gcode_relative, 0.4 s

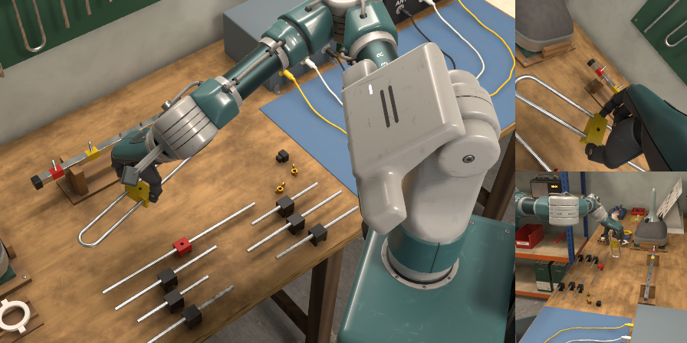R 513 -212 139, 1 0 -100, 95 -30 1, 27, tips 15 17 124, 15 75 125, 7 44 65, -10 41 57, -21 41 52. Base. Camera 71 468 1086, 21 -62 -76, -95 -32 0

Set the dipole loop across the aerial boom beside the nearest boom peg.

G91 G1 X29.6 Y-18.8 Z14.4 A0.0 B0.2 C16.0 S12.3
M100 (middle) 0.0 0.5 -1.0
M100 (ring) -0.7 2.1 -1.8
M100 (little) -0.3 0.7 -1.0
